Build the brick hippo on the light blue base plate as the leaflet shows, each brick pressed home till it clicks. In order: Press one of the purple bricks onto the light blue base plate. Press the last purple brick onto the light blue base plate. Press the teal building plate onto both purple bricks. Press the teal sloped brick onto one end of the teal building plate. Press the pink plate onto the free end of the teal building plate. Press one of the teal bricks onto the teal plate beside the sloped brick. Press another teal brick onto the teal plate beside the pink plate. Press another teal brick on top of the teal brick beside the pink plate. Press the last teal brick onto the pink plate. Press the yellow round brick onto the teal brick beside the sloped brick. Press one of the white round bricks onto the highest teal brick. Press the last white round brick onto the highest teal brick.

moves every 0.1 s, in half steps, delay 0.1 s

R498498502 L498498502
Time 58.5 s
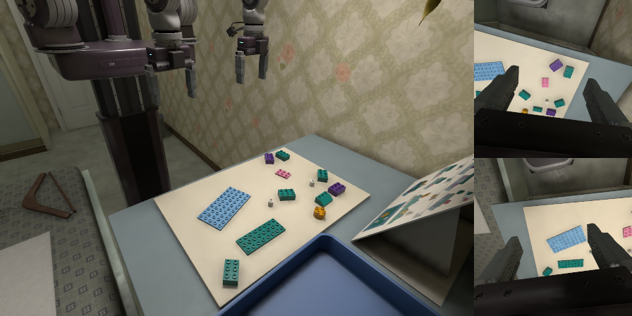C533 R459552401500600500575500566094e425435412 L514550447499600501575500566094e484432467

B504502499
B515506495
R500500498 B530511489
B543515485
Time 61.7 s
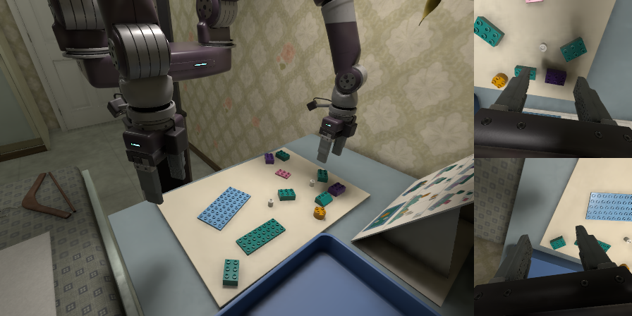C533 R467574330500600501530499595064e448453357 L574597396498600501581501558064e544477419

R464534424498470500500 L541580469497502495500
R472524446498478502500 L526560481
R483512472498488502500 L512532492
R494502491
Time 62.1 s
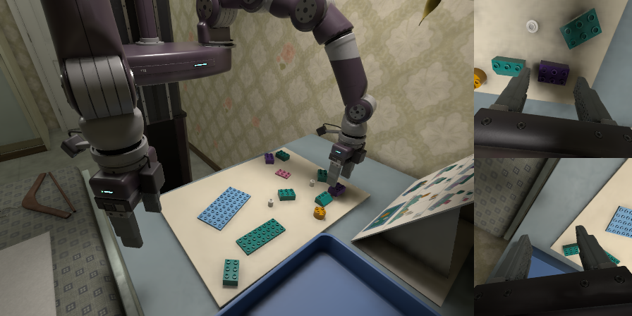C533 R461580316500600501511499599064e443462347 L581613391499600501582500557064e547499417

hold
R500498502498500500500 L500498500
L500498500500500500500
hold
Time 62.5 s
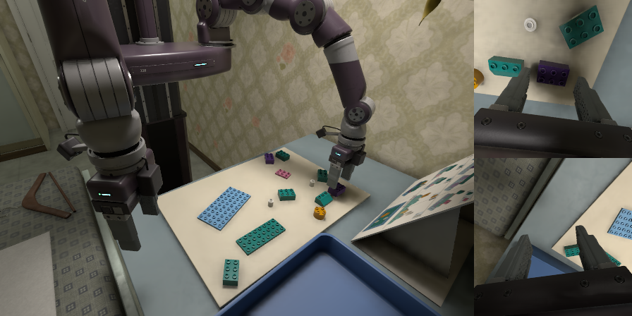C533 R460580316500600500510500599064e443463347 L582614391500600500582500557064e547501417

hold
hold
R498498502
hold
R498496502 L498496502
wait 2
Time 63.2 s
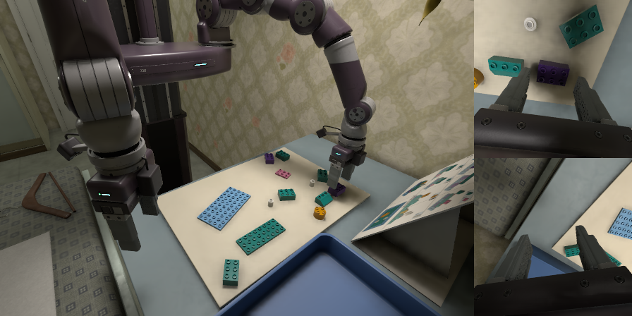C533 R460580316500600500511500599064e443463347 L582613391500600500582500557064e547501417

hold
R498498502 L498512500
L500524500
L500528500500502500500
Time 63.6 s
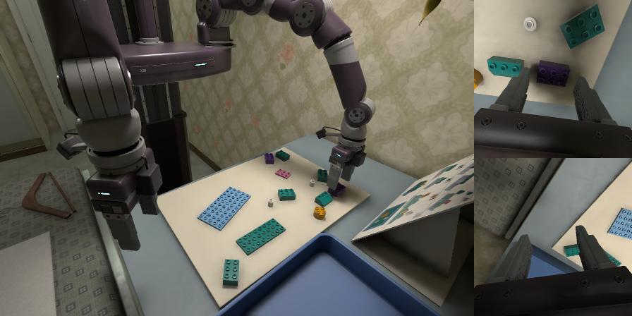C533 R460580316500600500511500599064e443463347 L581615391500600500582500557064e547501417

L500524500
L498518502
L498510502
hold
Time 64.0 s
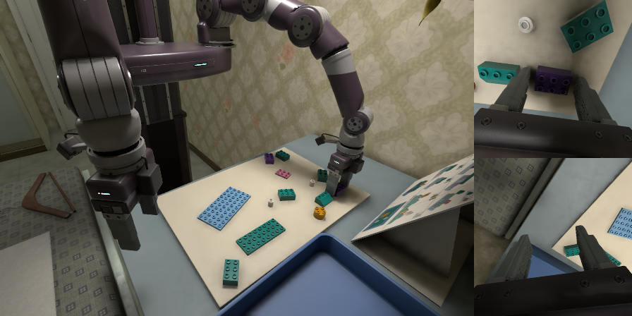C533 R460580316500600500511500599064e443462347 L582620390500600500582500557064e547508417

hold
hold
L498498502500500500460
L498498502500500500460
L498498502500500500460
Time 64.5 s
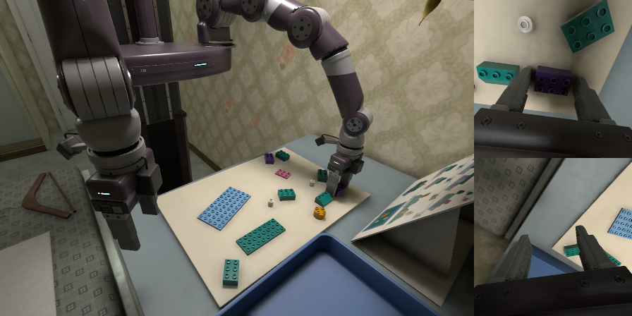C533 R460580316500600500511500599064e443462347 L582620390500600500582500557048e547508417

L498498502500500500490
L494482501500502500490
L485456501500504500490
L460440496498514500500
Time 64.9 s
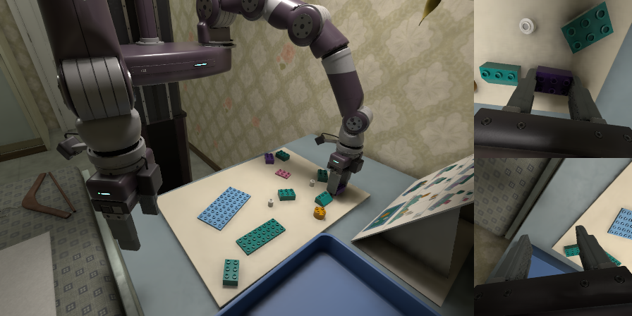C533 R460580316500600500511500599064e443463347 L581618390500600500583500556047e547507417

L422444493500530500500
L394456491502544500500
L382470489502550500500
L378484490500550502500
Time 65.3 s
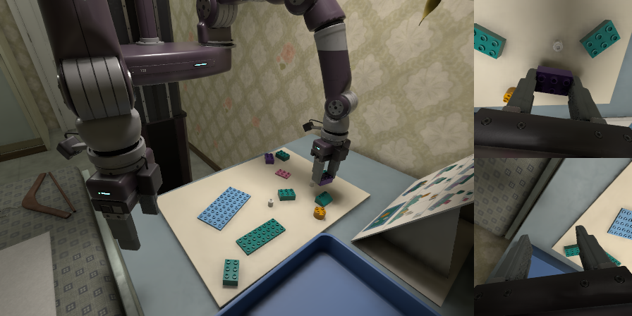C533 R460580316500600500511500599064e443463347 L565608389501600500593499536047e542490412

L376494490500550502500
L378500490500550502500
L376504490502552502500
L376510490500552502500
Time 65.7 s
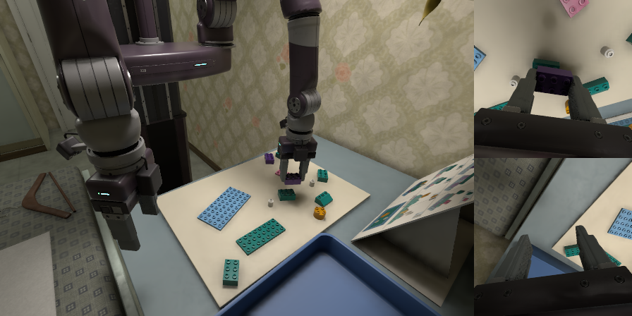C533 R460580316500600500511500599064e443463347 L540607386501600499600499500047e529483405

L374514487500550502500
L376518488500550500500
L378522490500550500500
L394526491500544502500
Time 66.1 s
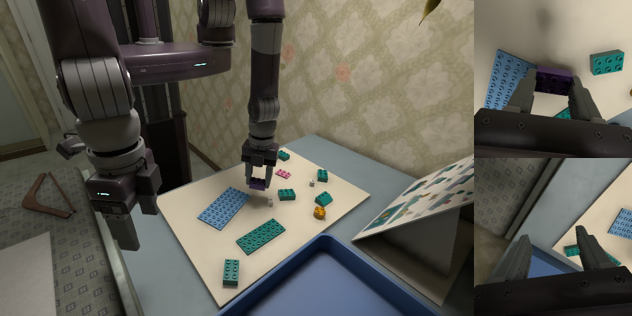C533 R460580316500600500511500599064e443463347 L515610384500600500594500465047e512483397

L422526493500532502500
L452522497500520502500
L478510498498510500500
hold
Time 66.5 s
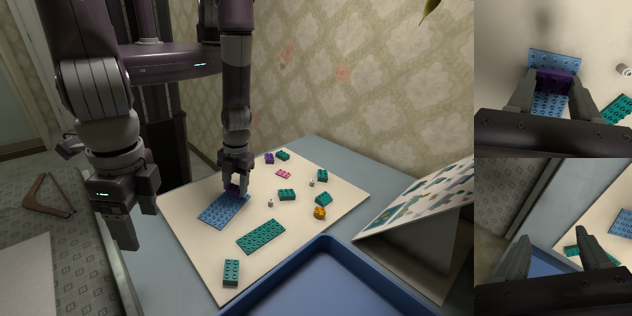C533 R460580315500600500511500599064e443463347 L500615382500600500585500447047e499488393

hold
hold
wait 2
L502500502
hold
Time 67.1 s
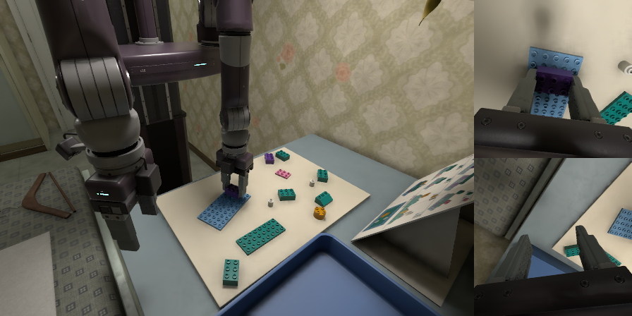C533 R460580316500600500511500599064e443463347 L500615382500600499584500446047e498488394

hold
hold
L501506504502502500500
L503512507502504500500
L501512504
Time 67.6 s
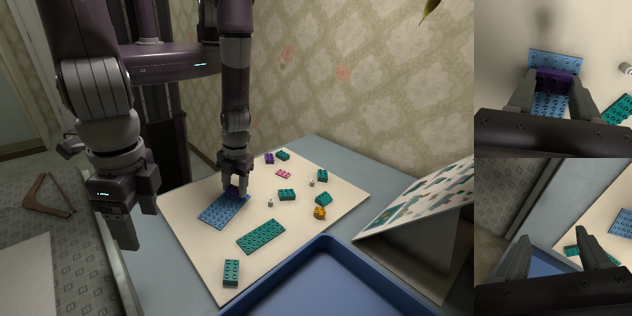C533 R460580316500600500511500599064e443463347 L501616383500600500584500445047e498489393

L498510502
L498510500
L500516502
L500522502
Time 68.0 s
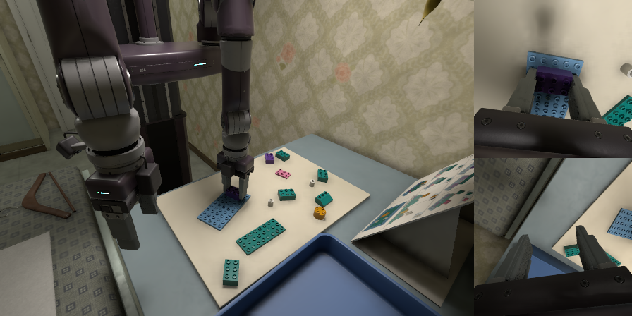C533 R460580316500600500511500599064e443463347 L501617383500600500583500445047e499491393

L500526502
hold
hold
L500518502
